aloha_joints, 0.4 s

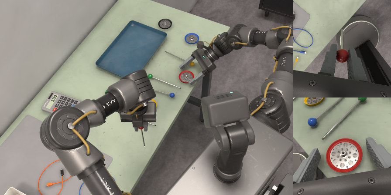R joints 62 76 -90 86 -24 39 -132, 512 -438 874, 37 75 -54, 90 -44 0, 84. L joints 125 -3 -98 108 -69 30 153, 392 -30 1097, 0 0 -100, -77 -64 0, 20. Torso joints 729. Camera -100 374 2199, 42 -38 -83, -75 -66 -7
[2.184, -0.046, -1.706, 1.883, -1.206, 0.532, 2.678, 0.18, 1.087, 1.318, -1.566, 1.501, -0.419, 0.689, -2.304, 0.76, 0.729]

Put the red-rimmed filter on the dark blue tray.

[2.184, -0.046, -1.706, 1.882, -1.206, 0.532, 2.678, 0.00, 1.067, 1.306, -1.568, 1.486, -0.399, 0.689, -2.306, 0.40, 0.729]
